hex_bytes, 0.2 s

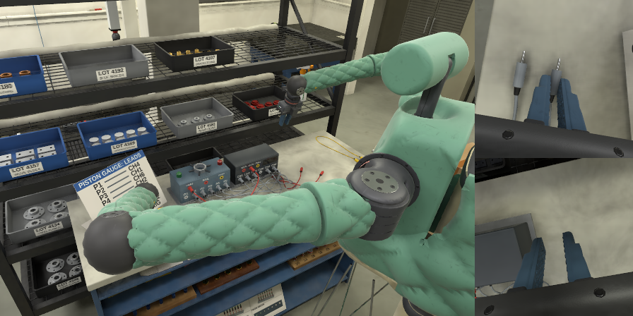R 242 745 1458, -14 97 22, 85 1 52, 23. L -345 936 855, -29 94 -17, -51 0 86, 10. Camera 957, 2 55 84, 100 -3 0

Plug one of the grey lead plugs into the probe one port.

8027FB802800800800CB881981867C7677F48BAFFF
